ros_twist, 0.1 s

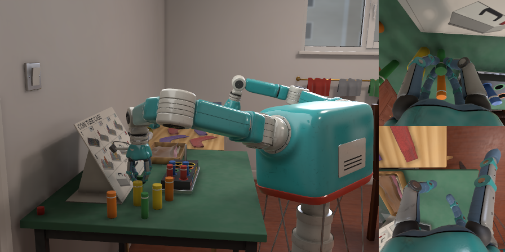R 619 -205 151, 25 4 -97, -97 9 -24, 31, tips 0 -22 123, 90 0 114, 0 22 123, -96 0 108. L 367 506 72, 1 -1 -100, 100 4 1, 16, tips 0 13 123, 15 0 122, 0 -17 123, -14 0 122. Base. Camera -619 1163 481, 73 -65 -19, -66 -75 1

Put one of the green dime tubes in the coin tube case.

right_twist: {linear: {x: 0.000, y: 0.000, z: 0.000}, angular: {x: 0.00, y: 0.00, z: 0.00}}
right_gripper: {position: 0.031}
right_thumb: {thumb_x: 0.000, thumb_y: 0.000, thumb_z: 0.000}
right_index: {index_x: 0.000, index_y: 0.000, index_z: 0.000}
right_middle: {middle_x: 0.000, middle_y: 0.000, middle_z: 0.000}
right_ring: {ring_x: 0.000, ring_y: 0.000, ring_z: 0.000}
left_twist: {linear: {x: 0.017, y: -0.038, z: 0.152}, angular: {x: 0.00, y: 0.00, z: 0.00}}
left_gripper: {position: 0.002}
left_thumb: {thumb_x: 0.000, thumb_y: 0.000, thumb_z: 0.000}
left_index: {index_x: 0.000, index_y: 0.000, index_z: 0.000}
left_middle: {middle_x: 0.000, middle_y: 0.000, middle_z: 0.000}
left_ring: {ring_x: 0.000, ring_y: 0.000, ring_z: 0.000}
cmd_vel: {linear: {x: 0.000, y: 0.000}, angular: {z: 0.00}}
